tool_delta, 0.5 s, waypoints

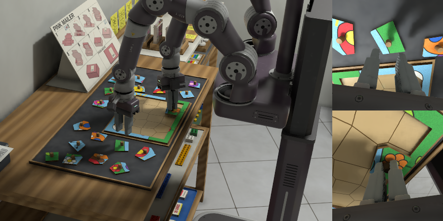R 64 997 1722, 8 98 -19, 93 0 37, 10. L -104 966 1500, 0 100 0, -83 0 55, 28. Base. Camera 1041, 2 51 86, 100 -4 0

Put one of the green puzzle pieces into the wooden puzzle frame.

R500498500500500500490 L500500500500500500500 B500500500
